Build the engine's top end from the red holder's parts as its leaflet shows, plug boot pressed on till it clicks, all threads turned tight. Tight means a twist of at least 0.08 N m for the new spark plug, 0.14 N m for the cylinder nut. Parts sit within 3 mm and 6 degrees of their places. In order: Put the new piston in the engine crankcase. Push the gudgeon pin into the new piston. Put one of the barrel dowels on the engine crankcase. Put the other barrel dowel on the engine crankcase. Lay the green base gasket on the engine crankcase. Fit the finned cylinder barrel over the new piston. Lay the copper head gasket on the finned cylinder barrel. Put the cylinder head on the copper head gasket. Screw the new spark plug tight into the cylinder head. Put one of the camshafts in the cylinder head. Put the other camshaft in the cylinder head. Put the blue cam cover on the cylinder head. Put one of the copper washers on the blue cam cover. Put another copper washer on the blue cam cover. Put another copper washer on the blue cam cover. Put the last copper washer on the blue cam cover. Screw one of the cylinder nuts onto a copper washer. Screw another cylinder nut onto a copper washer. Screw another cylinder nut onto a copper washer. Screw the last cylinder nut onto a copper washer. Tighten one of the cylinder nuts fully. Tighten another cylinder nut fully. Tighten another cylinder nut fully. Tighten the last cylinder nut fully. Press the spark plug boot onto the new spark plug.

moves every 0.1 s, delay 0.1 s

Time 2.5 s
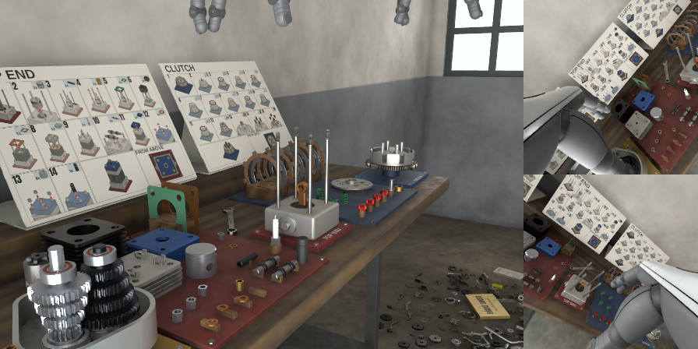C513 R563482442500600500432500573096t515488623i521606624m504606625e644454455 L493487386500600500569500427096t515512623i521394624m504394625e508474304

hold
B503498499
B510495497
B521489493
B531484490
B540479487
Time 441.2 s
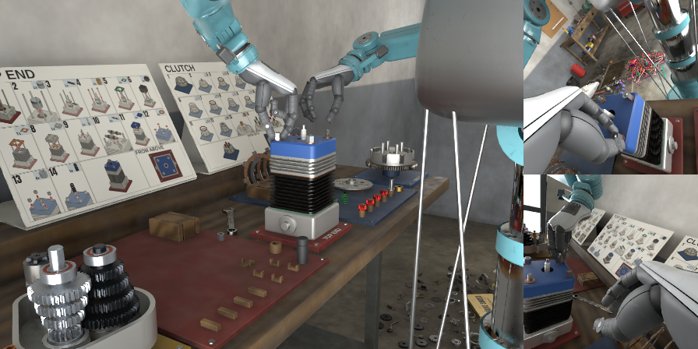C513 R531529524486586451402482495021t515529625i521565625m504565625e611476505 L505532480500600501400500497000t515463624i516441625m507455563e487466418

L501500500500552501500
L501500500500552501500
L501500500500553501500e526488536
L501500500500553501500
L500500500500552501500
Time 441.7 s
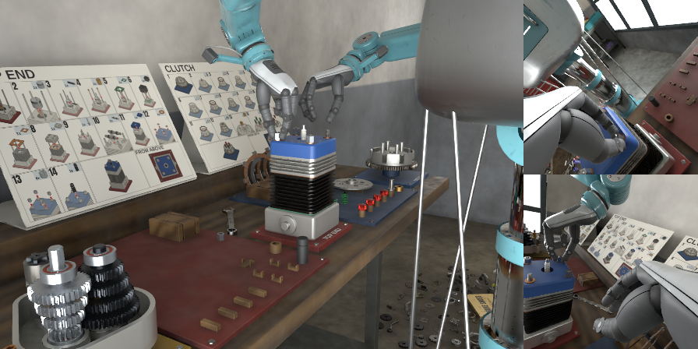C513 R531529524486586451402481495021t515529625i521565625m504565625e611476505 L505532481501600501441500581001t516464624i516441625m507455563e500461438

L500500500500546501500
L500500500500527501500
hold
hold
hold
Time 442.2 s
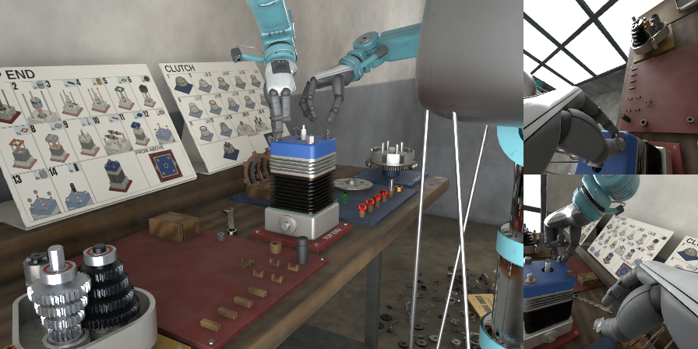C513 R531529524486586451402481495021t515529625i521565625m504565625e611476505 L505532481501600500489500599001t516464624i516441625m507455563e503460441

hold
L500500500500498500500t500491497i502509497
L500500500500495500500t500498499i500502499
L500500500500489500500t500501500i500499500
L500500499500481500500t500501500i500499500
L500500499500467500500t500502500i500498500
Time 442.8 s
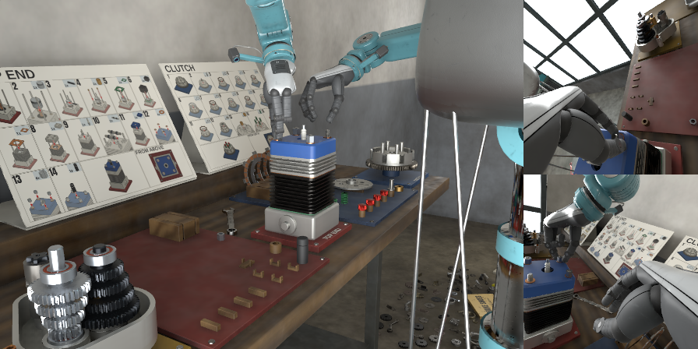C513 R531529524486586451402481495021t515529625i521565625m504565625e611476505 L505532481500600500477500597003t516465624i516440625m507455563e502461440

L499500500500455500500t501502500i500497500e486502487
L499500500500450500500t501502500
L499500499500450500500t501502500i500499500
L500500499500450499500t500503500m500500502
L500500499500449499500t499502500m500502503
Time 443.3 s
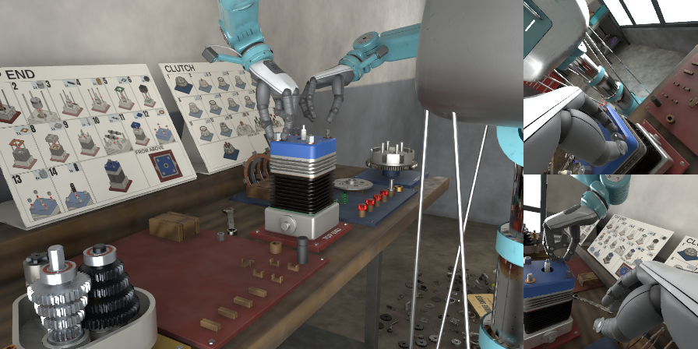C513 R531529524486586451402481495021t515529625i521565625m504565625e611476505 L505532480499600500412500548008t517469624i516437625m507455563e491464427

L500500500500449500500i499499500m500502503e474507452
L500500500501449500500t499501500m500502504
L500500499501450499500
L500500499501450499500m499498505
L501500499500451499500m499498504
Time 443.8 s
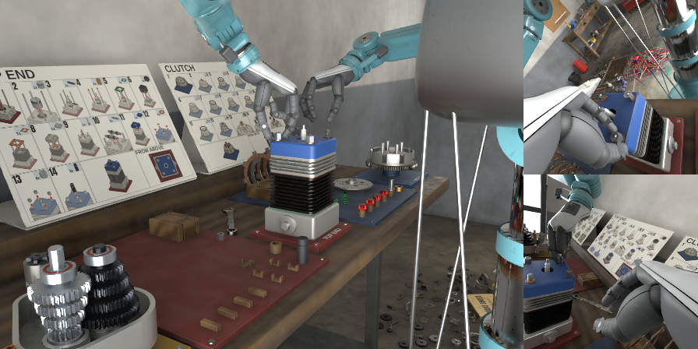C513 R531529524486586451402481495021t515529625i521565625m504565625e611476505 L505532480500600500410500456009t516470624i515436625m507458568e481467402

L502499500500454499500m500499504
L502490500501470499500i500499500m500500502e497500478
L500480499501487499500m500500502
L489481496500491500500m500500502
L476490492499487500500
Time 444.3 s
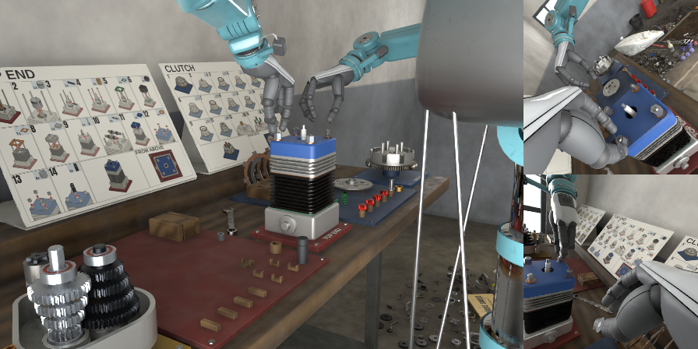C513 R531529524486586451402481495021t515529625i521565625m504565625e611476505 L505526480500600501448501415010t516471624i515435625m506457573e478465390

L472501490500484500500
L473509490500483500500
L477517492500483500500
L481525493500482500500
L484532494500482500500
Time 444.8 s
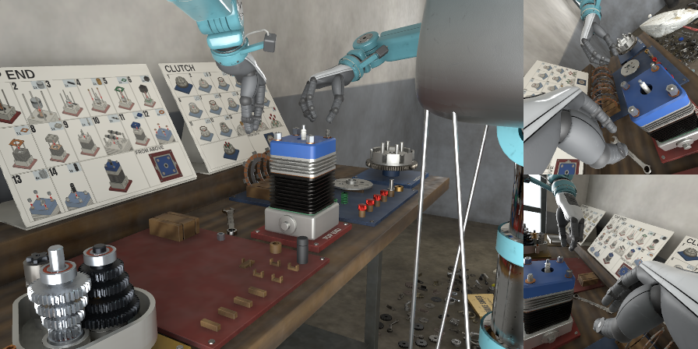C513 R531529524486586451402481495021t515529625i521565625m504565625e611476505 L491530475500600500476500403010t516471624i515435625m506457574e478466382

L485535495500483500500
L486537495500483500500
L487537495500482500500
L487537495500482501500
L487536496500482501500
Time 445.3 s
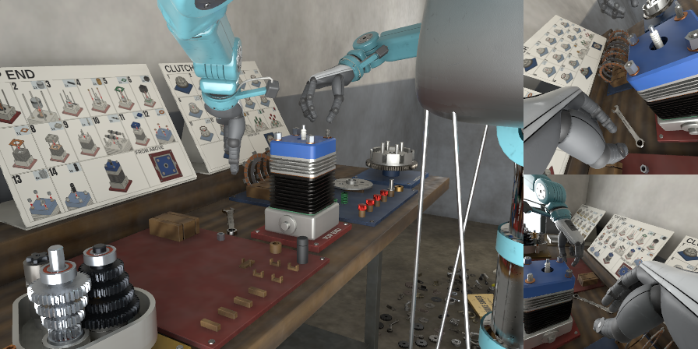C513 R531529524486586451402481495021t515529625i521565625m504565625e611476505 L483550472501600500509500400010t516471624i515435625m506457574e484476381

L488534496500483500500
L490531496500483500500
L493527497500486501500
L495524498500491501500
L497515500500495501500
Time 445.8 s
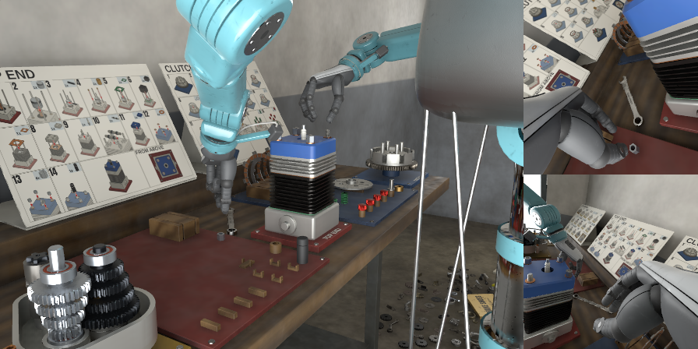C513 R531529524486586451402481495021t515529625i521565625m504565625e611476505 L478567470501600500537500407010t516471624i515435625m506457574e493486384

L499506500
L500501500500500500500
hold
hold
hold
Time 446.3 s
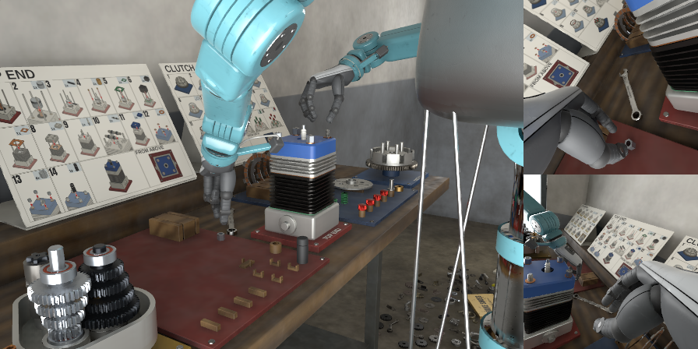C513 R531529524486586451402481495021t515529625i521565625m504565625e611476505 L477569470500600500539500408010t516471624i515435625m506457574e494487384

Le503503499
Le509508497
Le514511497
Le516512497
L500500500e517512498
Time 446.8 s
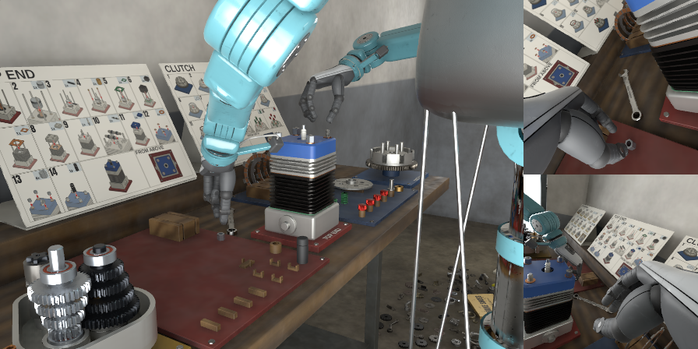C513 R531529524486586451402481495021t515529625i521565625m504565625e611476505 L477569470501600500539500408010t516471624i515435625m506457574e499491383

Le516512499
hold
L500500500
hold
hold
L500501500500501500500
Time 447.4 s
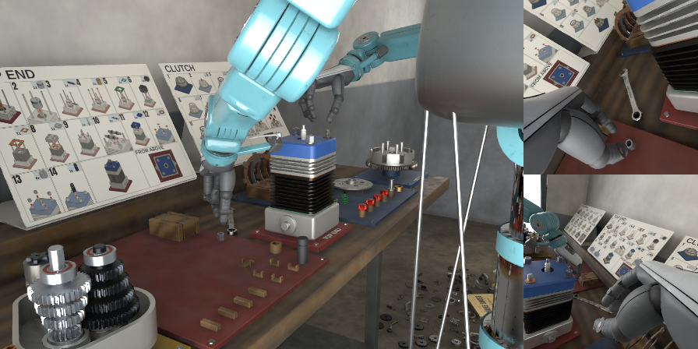C513 R531529524486586451402481495021t515529625i521565625m504565625e611476505 L477569470500600500539500408010t516471624i515435625m506457574e503494383

L500504500500507500500
L500508500500512500500
L499512500500511500500
L499516500500508500500
L500517500500505500500
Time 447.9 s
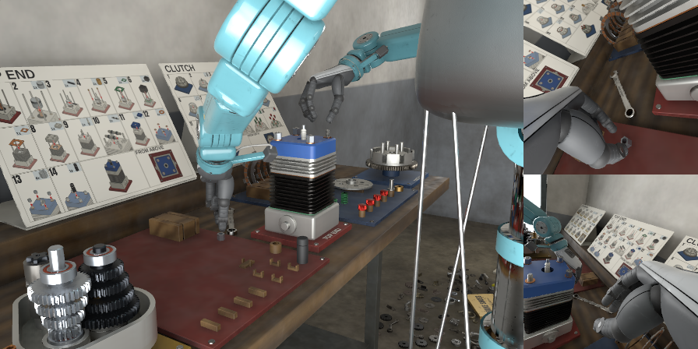C513 R531529524486586451402482495021t515529625i521565625m504565625e611476505 L477574470500600500524500403010t516471624i515435625m506457574e500492386

L500515501
L500509501
hold
L500501499
Lt500497500i501502500
Lt500492498i501507498m500500498
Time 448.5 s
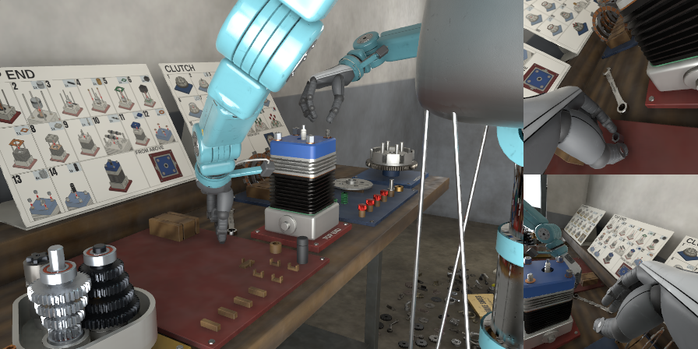C513 R531529524486586451402481495021t515529625i521565625m504565625e611476505 L477578470500600500523500403010t516471624i515435625m506457574e500492389

Lt501487497i502512497m500500497
Lm500500497
Lm500500497
Lt500492498i500507498m500500497
Li500508498m500500497
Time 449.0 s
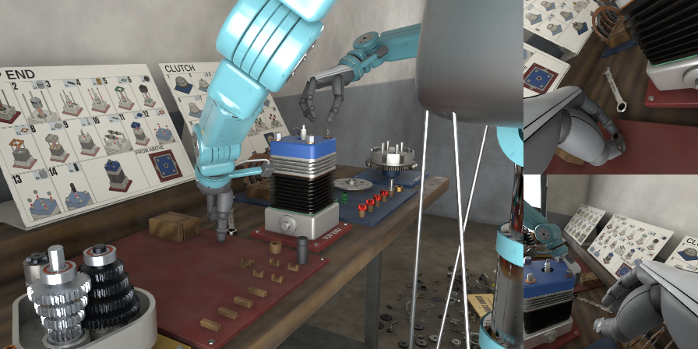C513 R531529524486586451402481495021t515529625i521565625m504565625e611476505 L477579470500600500523500403001t516464623i516441624m507457570e500492389

L500500500t501491497m500500497
Li502509497m500500497
Lt501490497m500500497
hold
Li501509497m500500497
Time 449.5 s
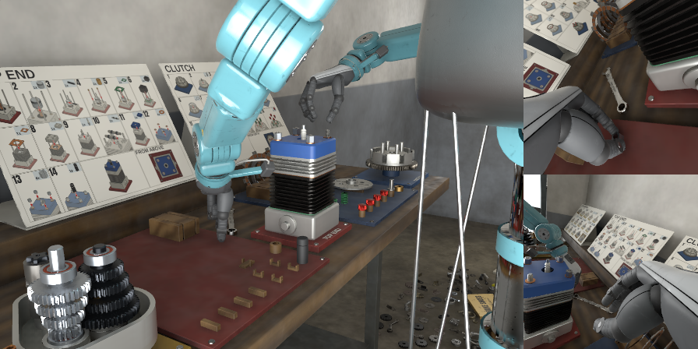C513 R531529524486586451402481495021t515529625i521565625m504565625e611476505 L477579470500600500523500403000t516464623i517441624m507457565e500492389

hold
hold
L501489500500498500500m500498499
L503476501500496500500
L507468502500492500500
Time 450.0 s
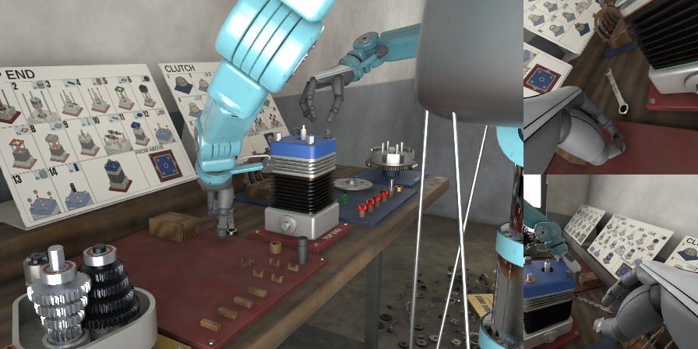C513 R531529524486586451402481495021t515529625i521565625m504565625e611476505 L478574470500600500526500403001t516464623i516441624m507455563e500492386

L512465503500487500500
L515461504500484500500
L517457506500482500500
L518456506500482500500
L518455505500482500500
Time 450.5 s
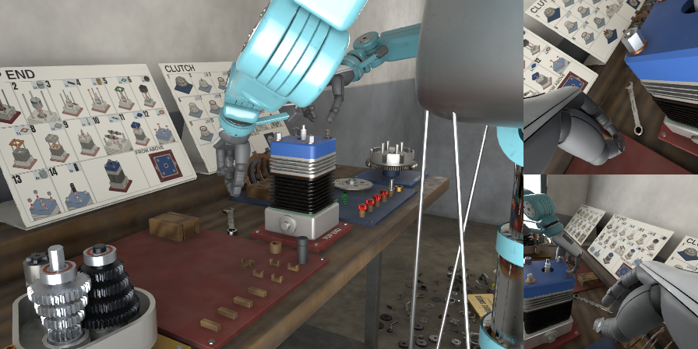C513 R531529524486586451402481495021t515529625i521565625m504565625e611476505 L486552473500600500552500415001t516464623i516441624m507455563e507497380

L519455505500482500500
L520455506500482500500
L520456506499482500500
L520456506499482500500
L521459507499482500500
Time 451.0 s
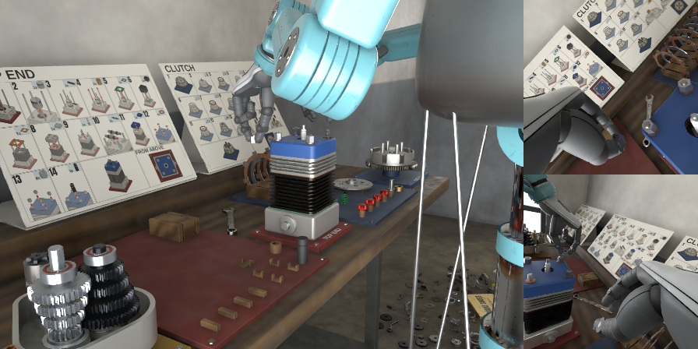C513 R531529524486586451402481495021t515529625i521565625m504565625e611476505 L496528475500600501578500438001t516464623i516441624m507455563e516501389

L524464507499482500500
L527475508499483500500
L531487510500483500500
L535502511500483500500
L539514511499482500500
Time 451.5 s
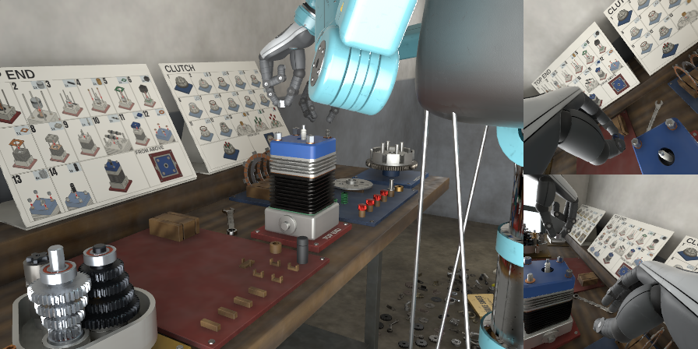C513 R531529524486586451402482495021t515529625i521565625m504565625e611476505 L511517480500600501594500467001t516464623i516441624m507455563e529502406

L539519511499483500500e529498519
L537519511500485500500e518496517
L529517509500488500500e510495514
L521513506500491499500e511497511
L512507503500495499500e509498506
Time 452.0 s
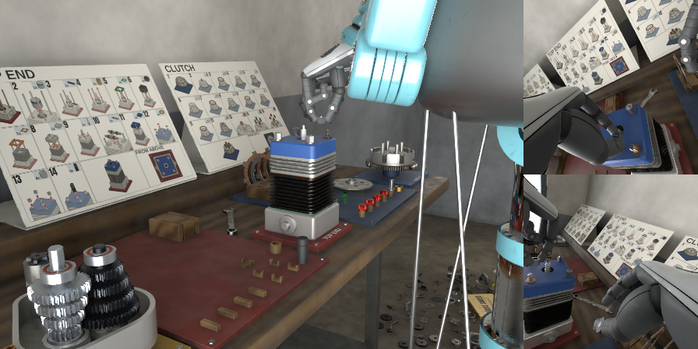C513 R531529524486586451402481495021t515529625i521565625m504565625e611476505 L528526485500600500600500492001t516464623i516441624m507455563e540501414

hold
hold
hold
L500500500
hold
L501502500
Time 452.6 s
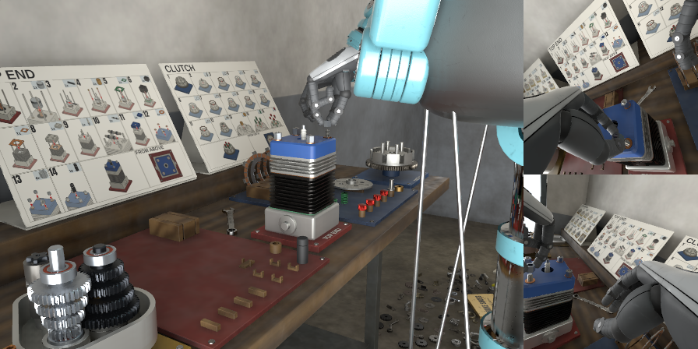C513 R531529524486586451402481495021t515529625i521565625m504565625e611476505 L529527485500600500600500494001t516464623i516441624m507455563e541500415

L501504501499500501500e497500501
L500505501e495499502
L499504500e494499500
L500504500e494499500
L500505500e493500500
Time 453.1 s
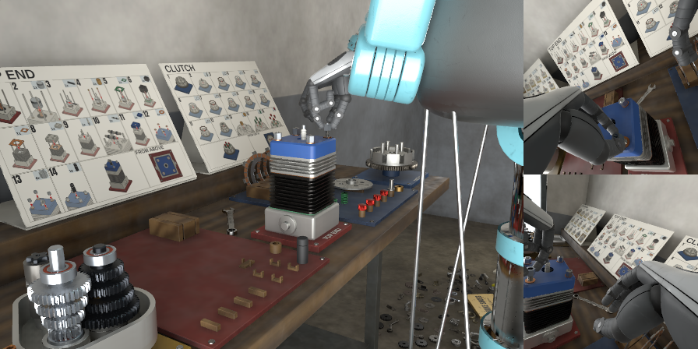C513 R531529524486586451402482495021t515529625i521565625m504565625e611476505 L530529485499600499600501494001t516464623i516441624m507455563e538500415

L500505500e493500500
L500504500e494499500
hold
hold
hold
L500500501501504499500t501489496i502512496e492500498
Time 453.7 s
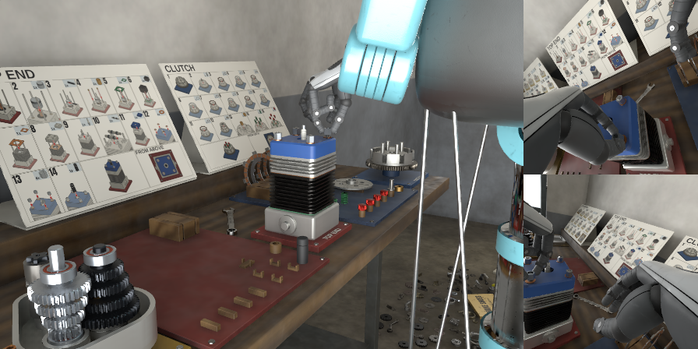C513 R531529524486586451402481495021t515529625i521565625m504565625e611476505 L530531485499600499600501494001t516464623i516441624m507455563e536500415

L500500501501509499500
L499500501500517499500t501488496
L500500501500526500500i502512496
L500500500500538500500e466500476
L499500500500548500500
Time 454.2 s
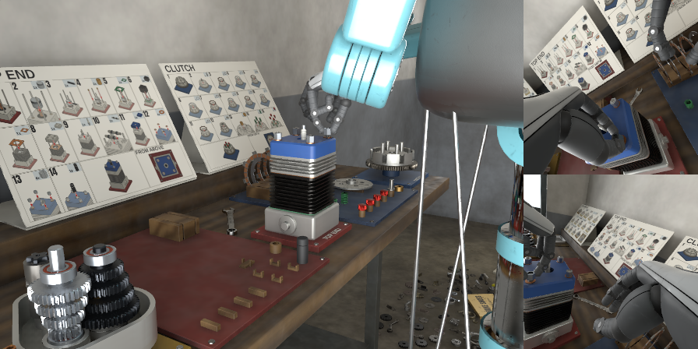C513 R531529524486586451402481495021t515529625i521565625m504565625e611476505 L530531485500600500593500463001t515464623i516441624m507455563e525500408

L499500500501552500500
L500500500501553500500e450483474
L500501500500553499500
L500501500499553499500
L500500500500553499500
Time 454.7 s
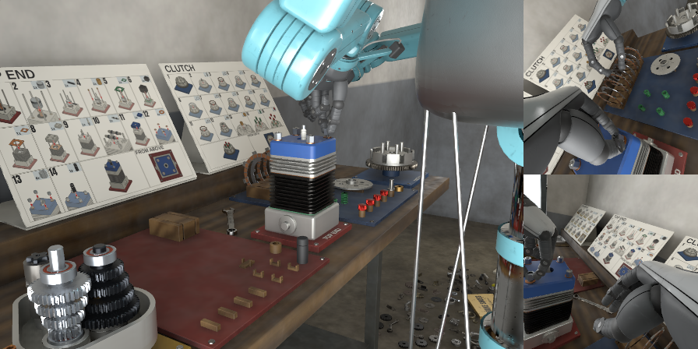C513 R531529524486586451402481495021t515529625i521565625m504565625e611476505 L529531485500600500521500402001t515464623i516441624m507455563e500491396

L500500500500553499500
L500501500500552499500
L500501500500551499500
L500500500500551500500
L500500500500551500500
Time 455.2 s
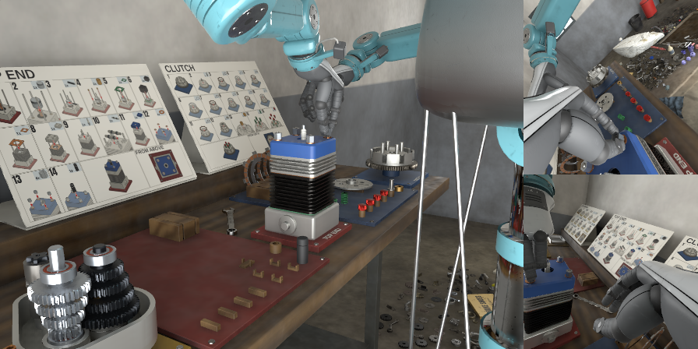C513 R531529524486586451402482495021t515529625i521565625m504565625e611476505 L529531485500600500432500427001t515464623i516441624m507455563e487475404

L500501500500552500500
L500501500499554500500
L500500500499554500500
L500500500500554500500
L500501500500554500500e529483547
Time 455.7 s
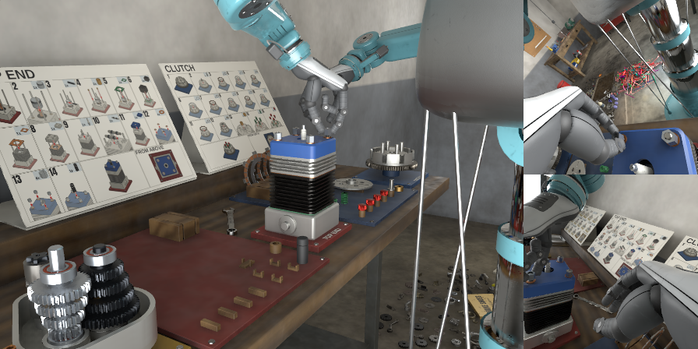C513 R531529524486586451402481495021t515529625i521565625m504565625e611476505 L529531486500600501401500516001t516463623i516441625m507455563e495470427

L500500500500554501500
L500500500500554501500
L500501500500552501500
L500500500500535501500
L500500500500514501500
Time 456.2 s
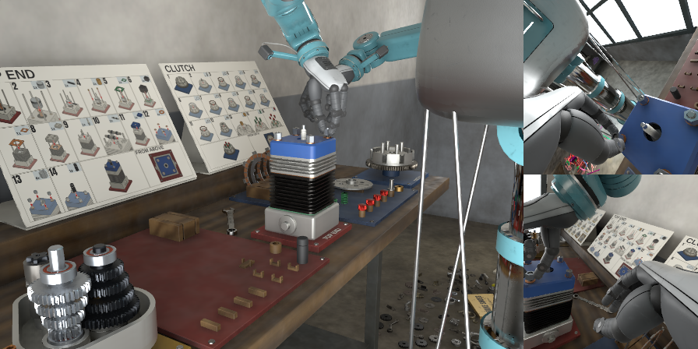C513 R531529524486586451402481495021t515529625i521565625m504565625e611476505 L529531486500600500457500590001t515463623i516441624m507455563e511463445

hold
hold
L500500500500498500500t502490497i502511496
L499500500500495500500t501496499i501505499
L499500500500489499500t500501500i500499500
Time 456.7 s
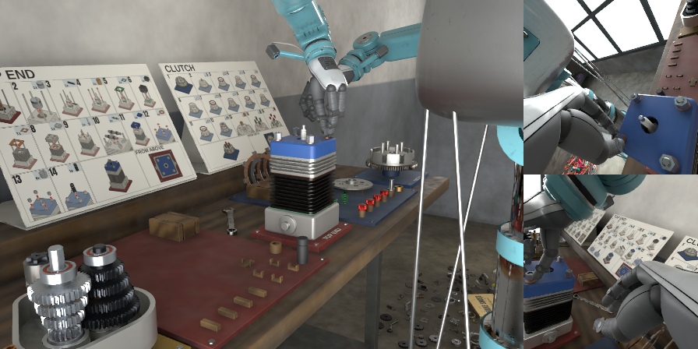C513 R531529524486586451402481495021t515529625i521565625m504565625e611476505 L529531486500600500460500592001t515464623i516441624m507455563e511463445

L499501499500480500500t500501500e487502491
L500501499501465500500t500502500i499498500
L500500500501453500500t501502500i500498500
L499500500500447499500t501502500i500497500
L500500499500445499500e467512456
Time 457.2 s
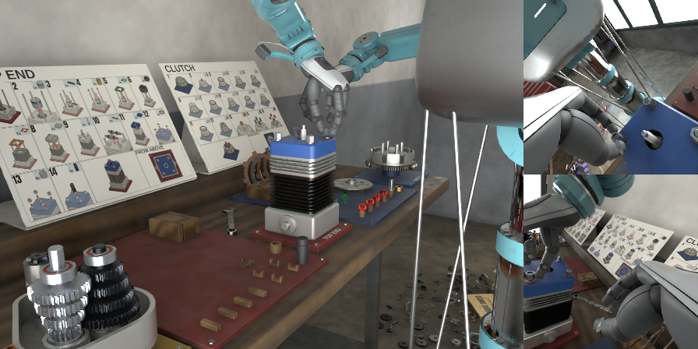C513 R531529524486586451402481495021t515529625i521565625m504565625e611476505 L529531486499600501416499554006t515467624i516437625m507455563e499468433

L500500499500445499500
L500500500500445499500t500503500m500501505
L500500500501445499500t500504500m500502507
L501499500501446499500i499499501m500502507
L502499499501448499500t500502501m499501505e497517460
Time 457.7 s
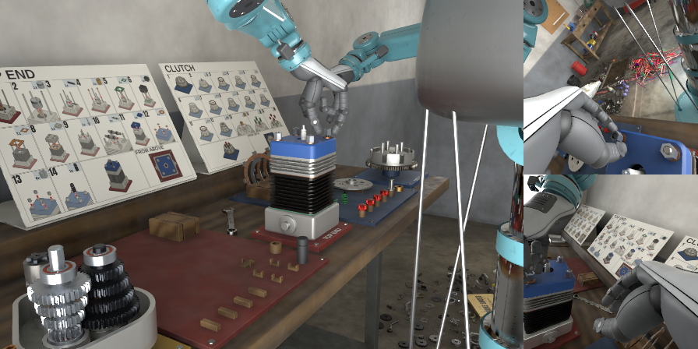C513 R531529524486586451402481495021t515529625i521565625m504565625e611476505 L529531485499600500410499456009t515470624i516436625m507456568e486473408

L502500499500449499500m499500505e507524466
L501500500500449499500m500500502
L500500501500449500500t500501500m500500502
L500500501500447500500m500499502
L500500501500445500500
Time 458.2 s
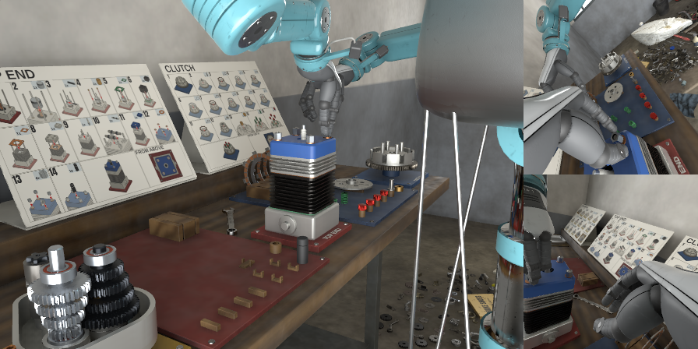C513 R531529524486586451402481495021t515529625i521565625m504565625e611476505 L529531485500600500483500401011t515472625i515434626m506457573e495487396

L500500500500445501500
L501500500500445501500
L501501500500445500500
L501501500499445500500
L501501500498445501500
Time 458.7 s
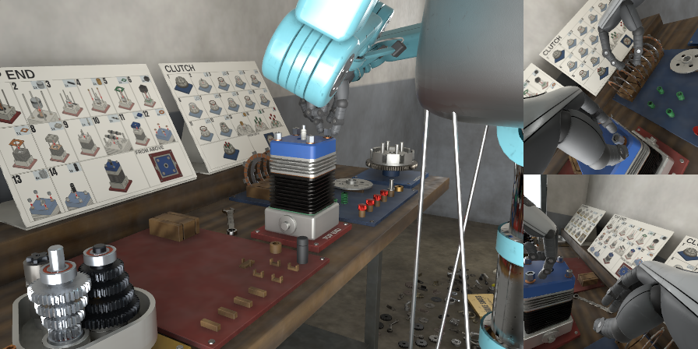C513 R531529524486586451402482495021t515529625i521565625m504565625e611476505 L529531485501600501575500434012t515473624i515434626m506456574e521500404

L502501501498446501500e547499537
L502500500499461501500
L502500500499483501500
hold
hold
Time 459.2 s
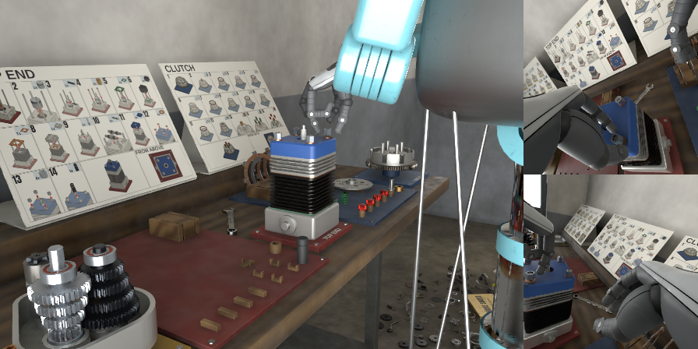C513 R531529524486586451402481495021t515529625i521565625m504565625e611476505 L529531486500600500600500494012t515473624i515435626m506456574e535500415

L500500500500502500500t500498500i500503500
L500500500500503500500t500495500i501507500
Lt500495500
Lt500495500i501507500
L501500500t500495500i501507500
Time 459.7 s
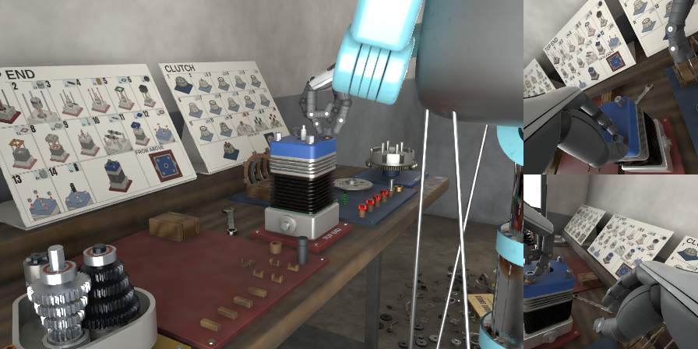C513 R531529524486586451402481495021t515529625i521565625m504565625e611476505 L529531485500600500600500491005t515468624i516440626m506456574e534500415

L501500500500501500500t500495500i500502499
L501500500500505499500t500499500i500505499
L501500500500509499500t500494498i501511496m500500499
L500500500500517500500t501489496i503517494m500500497
L500501500500526500500t502485494i504521492
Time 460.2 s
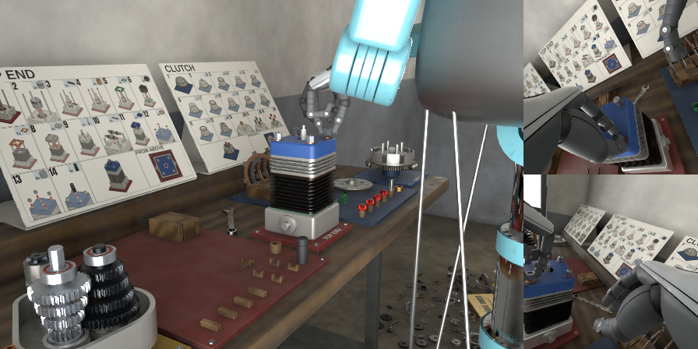C513 R531529524486586451402481495021t515529625i521565625m504565625e611476505 L529531485500600500598500481002t515465624i516442627m506456574e531500412

L501500500500538500500i503519493m500500497
L501500500500548500500m500500497e456495472
L501500499500552500500t502486495m500500497
L500500499500553500500m500500497
L500500499500553499500e450475481
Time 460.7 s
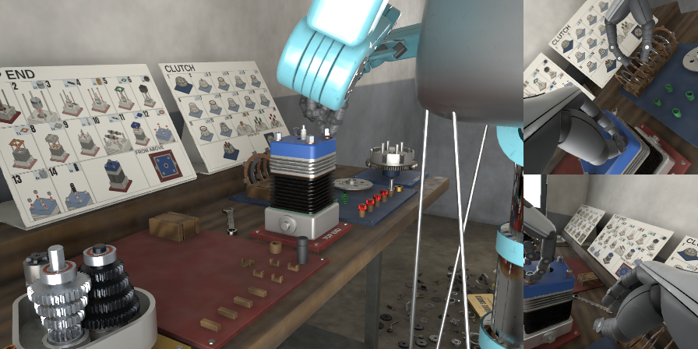C513 R531529524486586451402482495021t515529625i521565625m504565625e611476505 L529531485500600500555500416001t516465624i516442626m506456569e509496399

L500500499500553499500m500500497
L500500499500553499500
L500500499500553499500
L499500499500552499500m500500497
L499500499500551500500
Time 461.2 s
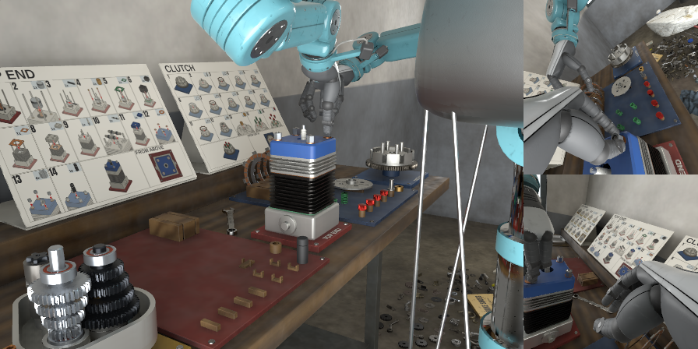C513 R531529524486586451402482495021t515529625i521565625m504565625e611476505 L530531485500600500460500408001t515465624i516442626m506456566e488479399

L498500500499550500500
L498500500499551500500
L499500500499552500500
L499500500499553500500
L499500500500554500500
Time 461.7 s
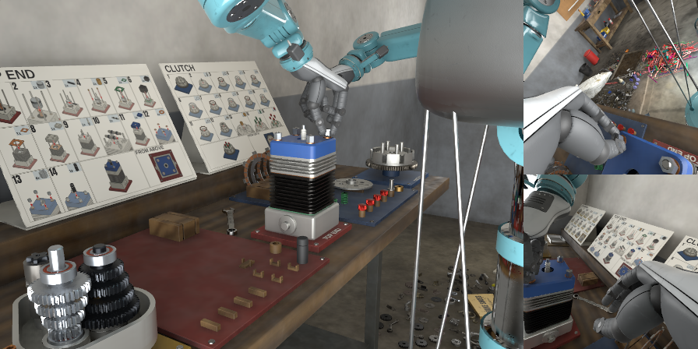C513 R531529524486586451402481495021t515529625i521565625m504565625e611476505 L529531485500600500402500479001t515465624i516442626m506456564e490472418

L499500500500554501500
L499500501500553501500
L499500501500553501500
L499500501501553501500
L499500501501552501500
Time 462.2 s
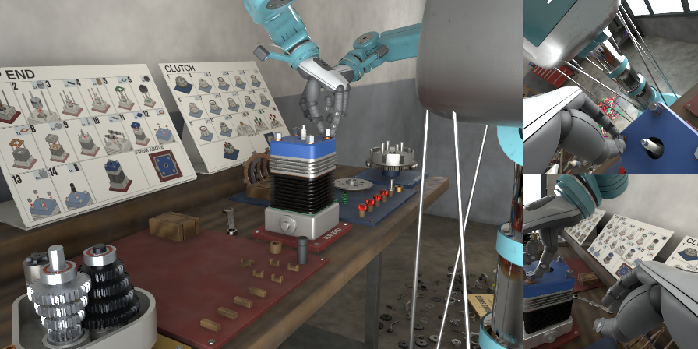C513 R531529524486586451402481495021t515529625i521565625m504565625e611476505 L529531485501600500430500571001t516465624i516442626m506456564e506466440

L500500501500536501500
L500500501500515501500
hold
Lt500486495m500499499
Lt500488496i503516494
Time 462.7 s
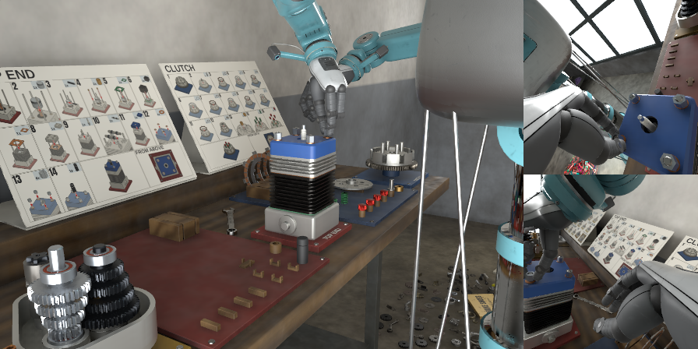C513 R531529524486586451402481495021t515529625i521565625m504565625e611476505 L529531485500600500465500594001t516465624i516443626m506456564e512464445

L500500501500498500500t500495499i501507498m500500499
L500500501500496500500t501500500i500499500m500501501
L500500501501490500500t501501500m500501501
L500500501501482500500t501502500i500499500e489500493
L500500500500470500500t500503500i499499500
